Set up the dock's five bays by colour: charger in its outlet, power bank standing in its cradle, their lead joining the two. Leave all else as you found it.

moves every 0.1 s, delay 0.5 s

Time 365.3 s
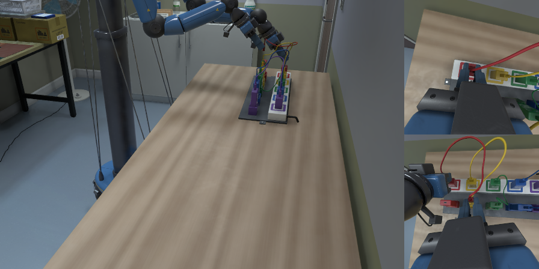C529 R567611648564577498497499400012e453585635 L599631669559579485476499403016e493577715

L500506500
L500507500
L500507501500501501500
hold
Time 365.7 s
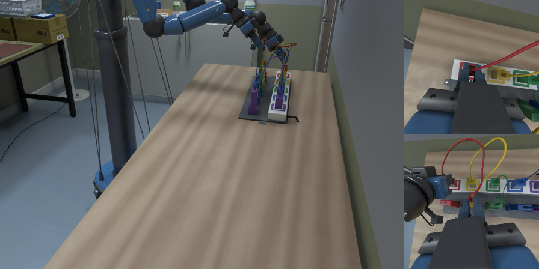C529 R566611648564577497497499400012e453585635 L599633669560579484475500403016e493577715

hold
L500508500
L500510500
L500513500500500502500
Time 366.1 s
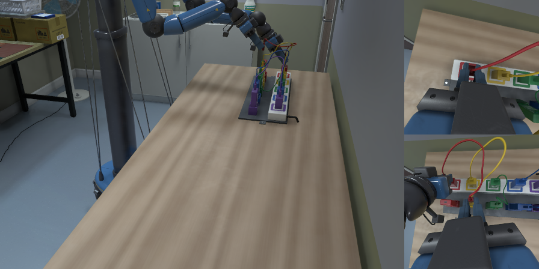C529 R566610648564577497497499400012e453585635 L599633669560578484475500403016e493577715

L500516500
L501518500501500503500
L501519500
L501516500
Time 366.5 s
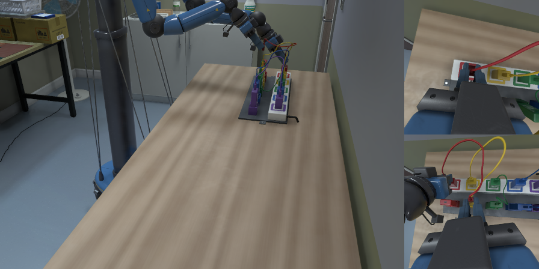C529 R566610648564577497497499400012e453585635 L599633669560578484475500403016e493577715

hold
hold
L501512500
L500507500500500502500
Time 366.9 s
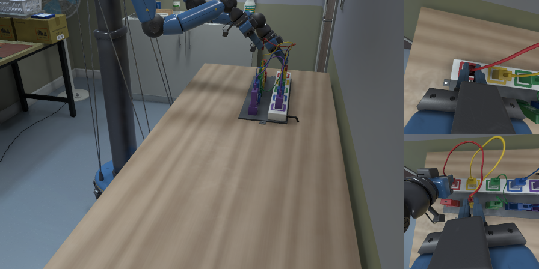C529 R565610649564577497497499400012e453585635 L599635669560579484475500403016e494576714

L500502500500500501500
L499498500499500500500
L499497500
hold
hold
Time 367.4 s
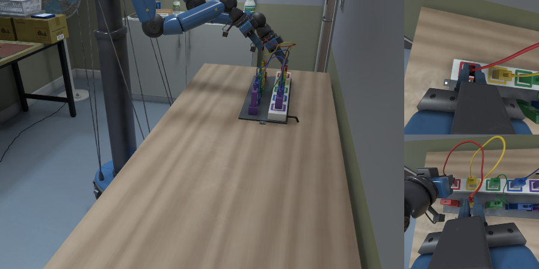C529 R566611648564577497497499400012e453585635 L599635669560579485475500403016e494577714

hold
L500498500500500500518
hold
hold
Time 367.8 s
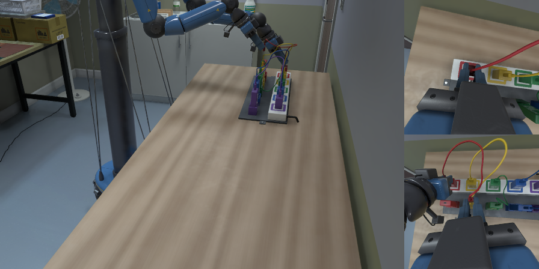C529 R567611648564577497497499400012e453585635 L599635669559579484475500403016e493577715

L499499500
hold
hold
hold
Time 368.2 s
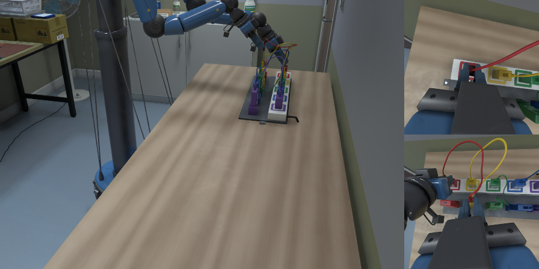C529 R567611648564577497497499400012e453585635 L599635669559579484475500403016e494577715

L500500500
hold
hold
L497497501
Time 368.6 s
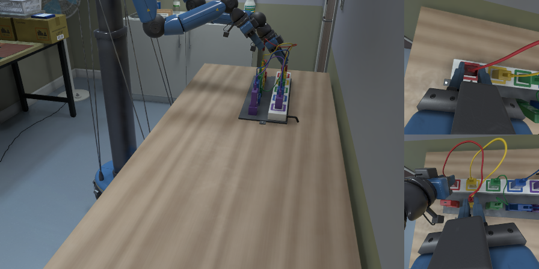C529 R566611648564577497497499400012e453585635 L599634669559579484475499403034e493577715

L494493502
L490487503
R499499501 L486482503
R499498504 L483478505
R499498510501501500500 L483475507500501500500
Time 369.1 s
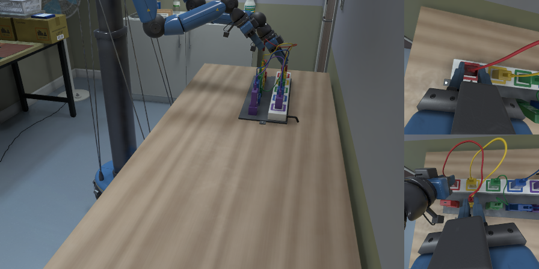C529 R567611648564577498497499400012e453585635 L598634669559579484475499403034e493577715

R499498519501502500500 L488475510499504501500
R500500526501504500500 L493476514499506502500
R503506532501505500500 L498478522499507503500
R506513534500506500500 L500479529499507503500
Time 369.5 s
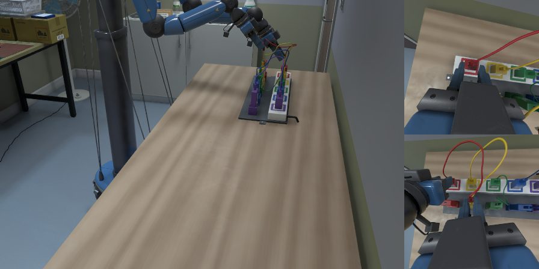C529 R566611649564577497497499400012e453585635 L594628670559579484475499403034e489579717

R510520532500506500500 L496481535499504502500
R511525528500507500500 L490484538500500500500
R510525522500507500500 L486488541501496499500
R508522516500506500500 L483492542501494498500
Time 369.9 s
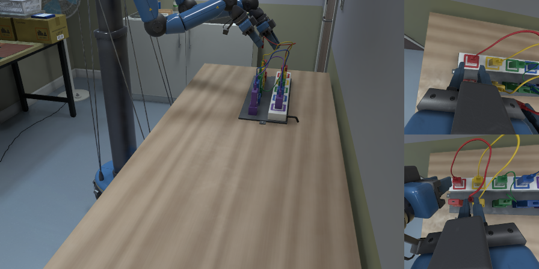C529 R567611660564577495492501400012e455584639 L589615677556580478467497406034e484582722

R505517510500504500500 L484495539501494497500
R502511506500502500500 L487497533501494498500
R500505503 L491498524501496499500
L494499514501497499500
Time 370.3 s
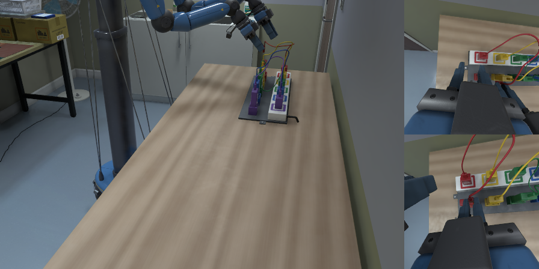C529 R571621672563577488481500402012e462581646 L585608694555581477466497406034e479585728

L498500506
L499500501
R500500499
hold
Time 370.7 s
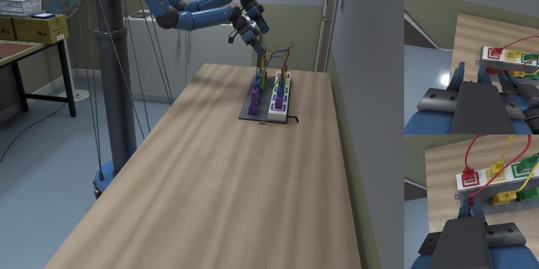C529 R573627676562577485477500403012e465579648 L579607709559579483473499404034e470587732

hold
hold
R500500500499500499500
R500501500499500498500
R500502500499500497500
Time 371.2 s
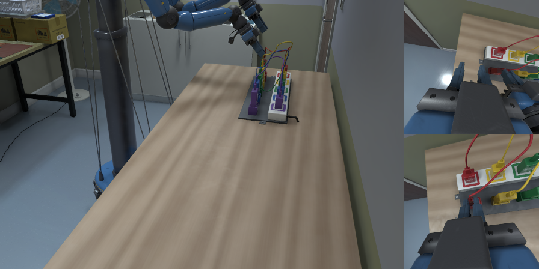C529 R573627675562577485477500403012e465579648 L578607710560579484475499403034e469587732

R500503500499499497500
R499504501
R499504500
R500505500
R500507499
R499507499
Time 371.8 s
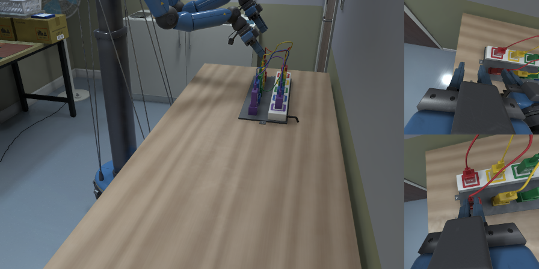C529 R573627675564575484477499403012e464579648 L578607710560579484475499403034e469587732

R499508499
hold
hold
R500509499
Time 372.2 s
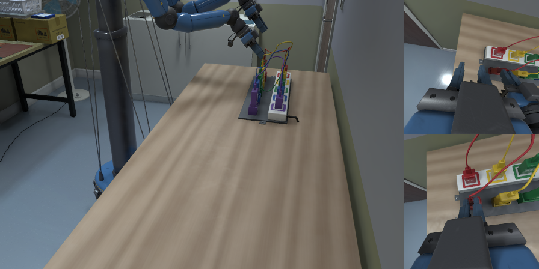C529 R573629676566574485478500403012e464579648 L578606710560579484475499403034e469587732

R500512499501500503500
R500514499501500504500
R500515499501500505500
R500516499
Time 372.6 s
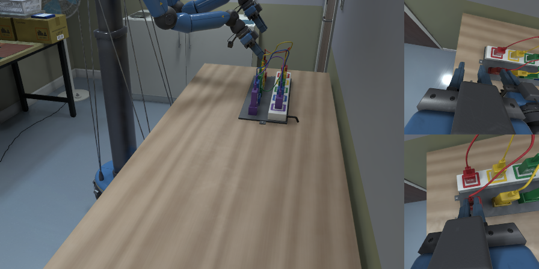C529 R573629676567573485478500402012e463579648 L578606710560579484475499403034e469587732

R500517499
hold
hold
R500513499501500504500
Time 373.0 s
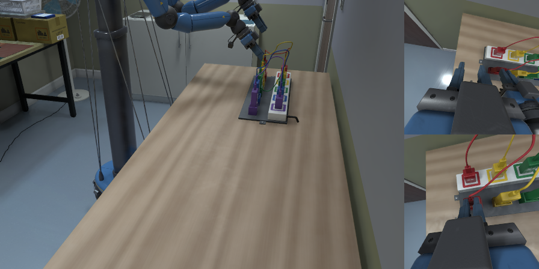C529 R573630676565574485478500403012e465579648 L577606710560579484475500403034e469587732

R499509499500500503518
R499505499500500502500
R499501500500500501500
R501496500
R499496500
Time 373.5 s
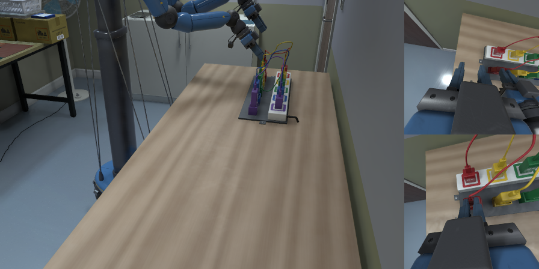C529 R573630676566574485478500403012e465579648 L577606710560579484475500403034e469587732

hold
hold
hold
hold
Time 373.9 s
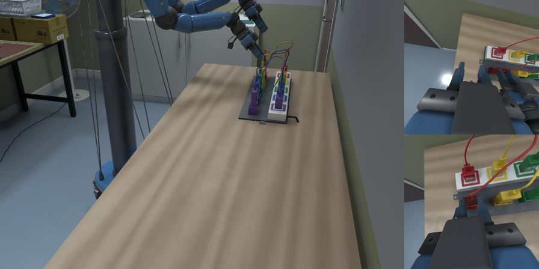C529 R573631676565574484478499403030e464579648 L579607710559579484475499403034e469587732

hold
hold
R496497501
R493494502
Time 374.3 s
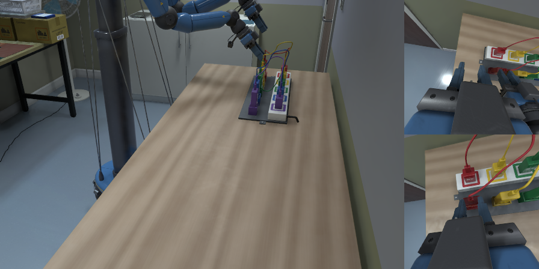C529 R573630675565574485478499403030e464579648 L578606710560579484475499403034e469587732

R487490503
R482486504
R476481506
R472478507
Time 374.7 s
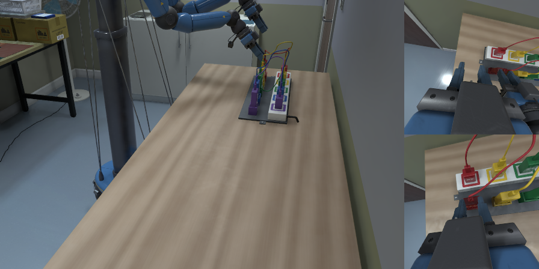C529 R573630675565574484478499403030e463580648 L578607710560579484475499403034e469587732

R471479507
R473481506
R481486504
R489492503
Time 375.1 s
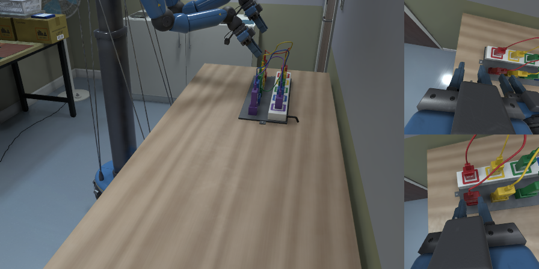C529 R566625677565574485478499403030e457582647 L578607710560579484475499403034e469587732

R495497501
hold
hold
hold
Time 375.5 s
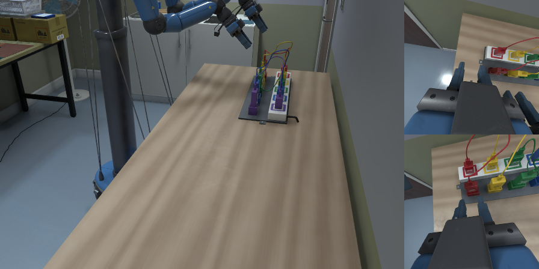C529 R555617680565574485478499402030e451584645 L578606710560579484475499403034e469587732

hold
hold
hold
hold
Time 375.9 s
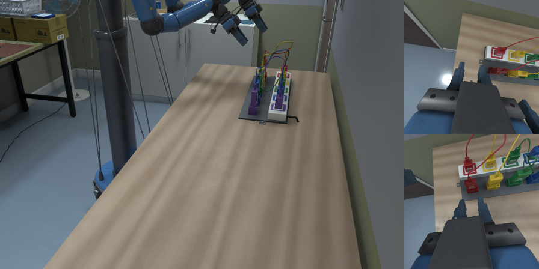C529 R552615680565574485478499403030e449585644 L578607710560579484475499403034e469587732

hold
hold
hold
hold
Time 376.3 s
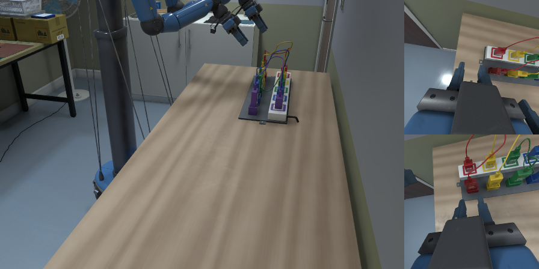C529 R552614680565574485478499403030e449585644 L578606710560579484475499403034e469587732

hold
hold
hold
hold
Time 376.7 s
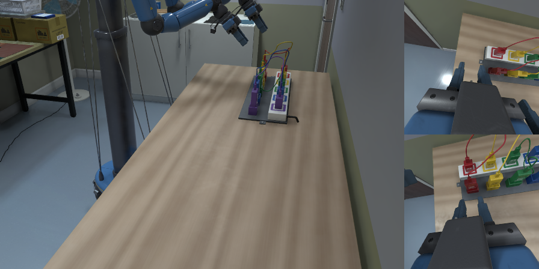C529 R552615680565574485478499403030e449585644 L578607710560579484475499403034e469587732

done
